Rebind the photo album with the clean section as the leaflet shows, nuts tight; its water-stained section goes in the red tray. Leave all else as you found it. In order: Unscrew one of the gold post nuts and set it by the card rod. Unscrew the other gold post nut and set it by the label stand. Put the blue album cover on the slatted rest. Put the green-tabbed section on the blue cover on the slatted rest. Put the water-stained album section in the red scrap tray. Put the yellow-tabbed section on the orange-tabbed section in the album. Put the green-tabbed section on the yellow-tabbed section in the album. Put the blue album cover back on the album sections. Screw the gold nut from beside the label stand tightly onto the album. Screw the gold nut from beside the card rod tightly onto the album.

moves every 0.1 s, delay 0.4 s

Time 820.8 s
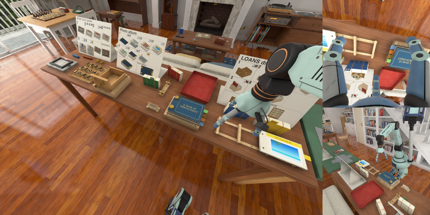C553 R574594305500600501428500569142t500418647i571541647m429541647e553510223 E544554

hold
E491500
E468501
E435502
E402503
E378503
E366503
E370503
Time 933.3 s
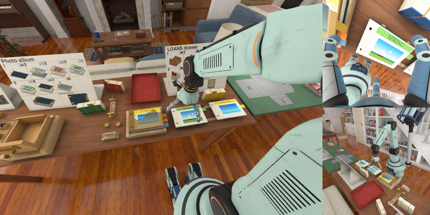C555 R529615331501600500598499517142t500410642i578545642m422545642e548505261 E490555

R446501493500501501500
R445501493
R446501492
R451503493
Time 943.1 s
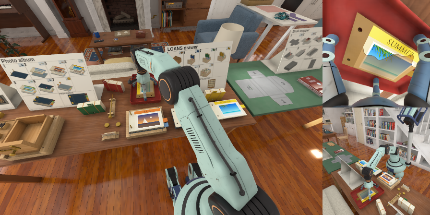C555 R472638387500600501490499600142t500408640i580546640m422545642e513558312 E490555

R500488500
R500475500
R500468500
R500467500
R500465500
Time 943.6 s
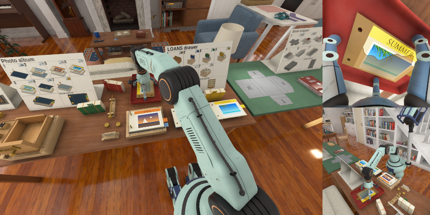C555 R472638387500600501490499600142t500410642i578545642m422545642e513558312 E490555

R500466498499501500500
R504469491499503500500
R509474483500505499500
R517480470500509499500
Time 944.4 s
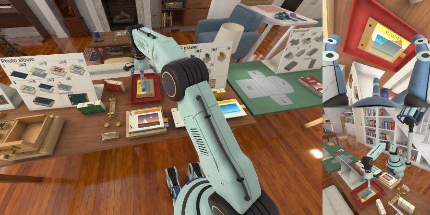C555 R474612383501600501495499600142t500410642i578545642m422545642e516547307 E490555

R530500453499516500500
R534500455499516500500
R539500460499517500500
R545500466499518500500
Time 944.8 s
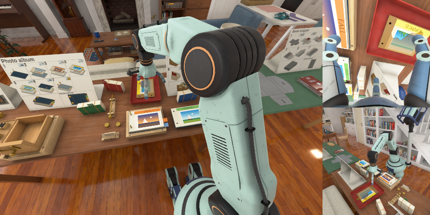C555 R485609364500600502516498599142t500410642i578545642m422545642e527524291 E490555

R549500472499518499500
R552499481499518499500
R554499489499518500500
R555500496499517500500
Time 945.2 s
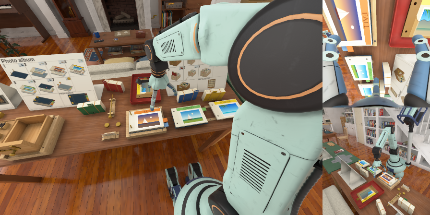C555 R499610345500600502540499592142t500410642i578545642m422545642e538511274 E490555

R556500501499516499500
R557500505499516499500
R557501506499516499500
R556500506500515499500
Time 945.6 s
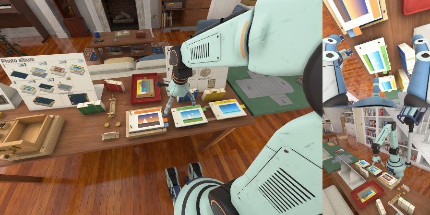C555 R522609335499600501563499577142t500410642i578545642m422545642e547506262 E490555

R557500507500515499500
R556500507500515499500
R557500507500516499500
R557500506500516499500
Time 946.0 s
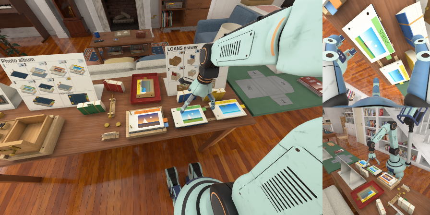C555 R546610336499600500580501560142t500410642i578545642m422545642e549505260 E490555

R556501506499515499500
R551505506499513499500
R544510506500512499500
R529519504500508499500
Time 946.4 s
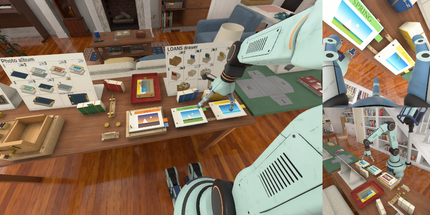C555 R570609339499600501592501539142t500410642i578545642m422545642e552506264 E490555

R514527502
R504527501
R501523501501500499500
R500514500
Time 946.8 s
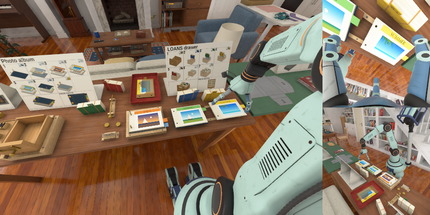C555 R592612341499600500598501519142t500410642i578545642m422545642e558509272 E490555

R500505500
hold
hold
hold
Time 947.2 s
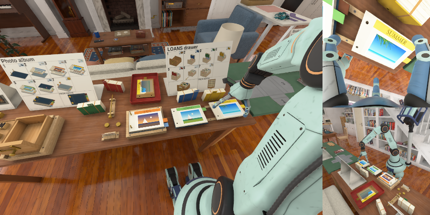C555 R596622341499600500599501516142t500410642i578545642m422545642e562512277 E490555

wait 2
R500510505
R501519508
R501519507
R500516504
R500514502
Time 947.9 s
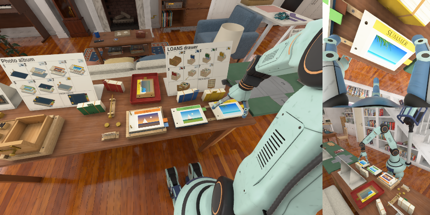C555 R596624341500600500599500517142t500410642i578545642m422545642e562512278 E490555

R500513500
R500508500
hold
hold
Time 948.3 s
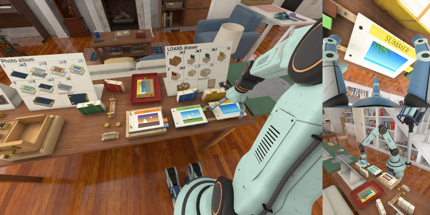C555 R596631344500600500599500517142t500410642i578545642m422545642e564515283 E490555

Rt500504503i494497504m502499502
hold
Rt500504502i494497503
Rt500504502i494496502m504498503
Ri495497502m504498503
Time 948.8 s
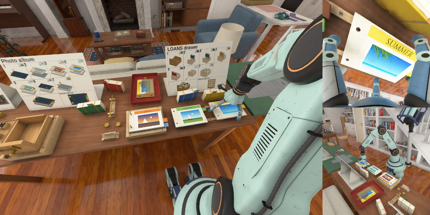C555 R596635344500600500599500517142t500410642i578545642m422545642e565517285 E490555

Ri496497501m505497503
Rt500503501i495497500m506497502
Rt500504501m506497501
Rt500504501i501501500m502499501
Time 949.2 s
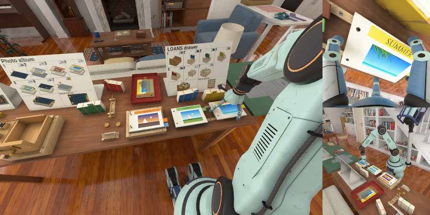C555 R596635344500600500599500517142t500415645i571542646m424544644e565517285 E490555

Rt500505500m500500501
Rt500502501i493497502m505497502
Rt500505502i488493503m512494504
Rt500508503i484490503m515491504
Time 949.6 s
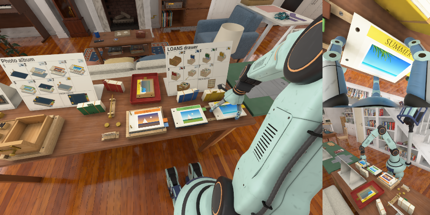C555 R596635344500600500599500517142t500419646i567538646m430540646e565517285 E490555

Rt500509503i486493503m514493504
hold
hold
R500488500
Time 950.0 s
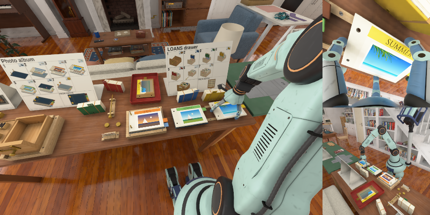C555 R596635344500600500599500517141t500421647i567538647m430539647e565517285 E490555

R500476500
R500469499
R498467500
R490468499
R480473497499500500500
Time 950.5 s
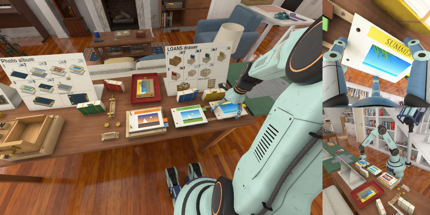C555 R596631344500600500599500517139t500422648i566537647m431538647e564516284 E490555

R466482494
R455492492
R451498492
R449499491
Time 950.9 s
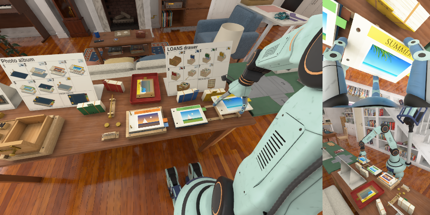C555 R593618344500600501599500517139t500422648i566537647m431538647e561512277 E490555

R448499491
R450500491
R450500492
R448500491
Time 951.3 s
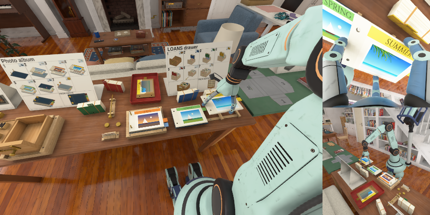C555 R574615340500600500599500516139t500422648i566537647m431538647e554508269 E490555

R449500491
R449500491
R450500492
R448500492
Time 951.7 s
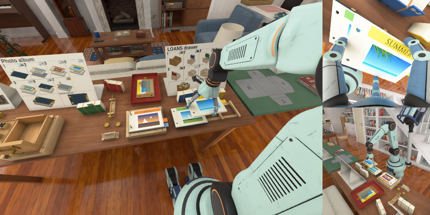C555 R551614337500600500599500516139t500422648i566537647m431538647e550506263 E490555

R448500492
R449500492499501501500
R449500492i486493503m513493504
R450500492
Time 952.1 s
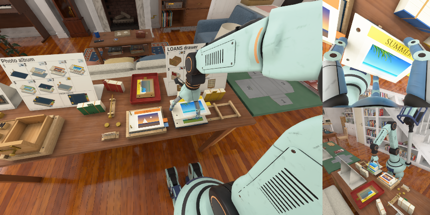C555 R529614333500600500599500516139t500422648i566537647m431538647e548505261 E490555

R449500492
R449500492
R448500492
R451501492
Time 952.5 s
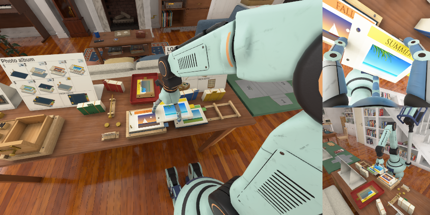C555 R507614329500600499599500515139t500422648i566537647m431538647e544506264 E490555

R460503493
R470507495
R483512498
R494515500
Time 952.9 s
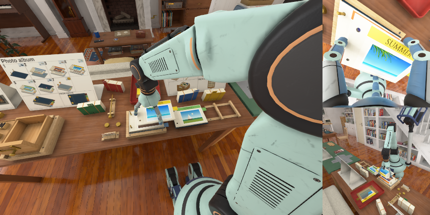C555 R484614325500600499599500515139t500422648i566537647m431538647e537509269 E490555

R500511500500500500500
hold
hold
hold
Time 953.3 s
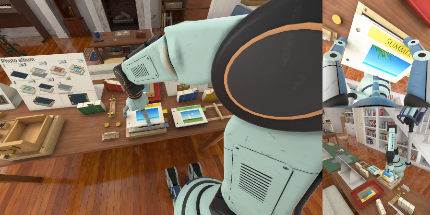C555 R473618323500600499599501516139t500422648i566537647m431538647e530512272 E490555

R500502500501500501500
R500504500501500502500
R500505499t499507502i486493503
R500506499
R500506500
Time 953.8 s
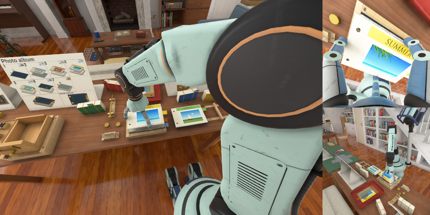C555 R473620323500600499599500515139t500422648i566537647m431538647e529513273 E490555

R500505500
R500503500
hold
hold
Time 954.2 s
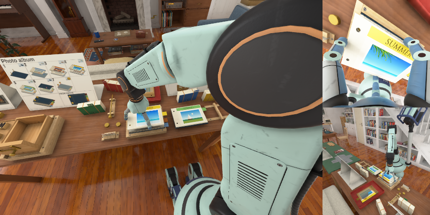C555 R473623323498600500599502515139t500422648i566536647m431538647e528513274 E490555

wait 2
R500505500
R500510500
R500510500
R500507500
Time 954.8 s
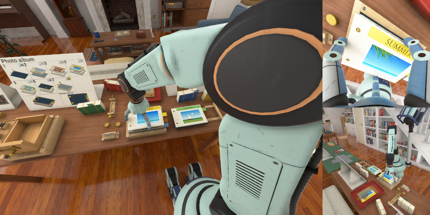C555 R473624323498600500599502516139t500422648i566536647m431538647e528514274 E490555

Rt499507502i486492503m513493504
Rt499507502
Rt499507502
Rt499507502
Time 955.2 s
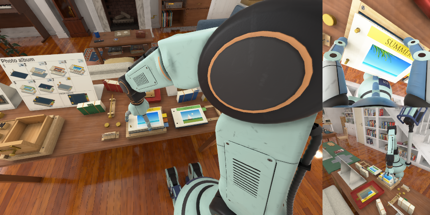C555 R473627323498600500599502516139t500422648i566536647m431538647e527514275 E490555

R500501500t499505501i490495502m510495503
Rt500502500i497498501m503498501
Rt500499500i501501500m499501500
Rt500497500i503502500m497502499
Rt500495499i504503500m496503498
Rt500489494i511508495m491507494
Rt500492495i509507495m494505496
Ri506505496
Rm500501499
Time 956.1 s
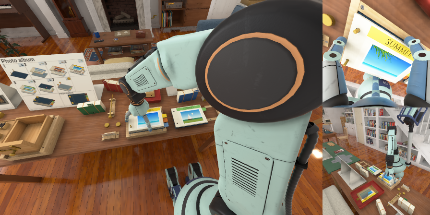C555 R473628323498600500599502516142t500419647i569537646m428539646e526515276 E490555

Rm500501500
Ri500501500
hold
hold
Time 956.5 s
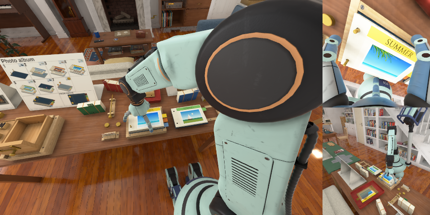C555 R473628323498600500599502516142t500410642i578544642m422544642e526515276 E490555

hold
R500489500
R501477500
R505471500
R511471502
R526479504
R541491506
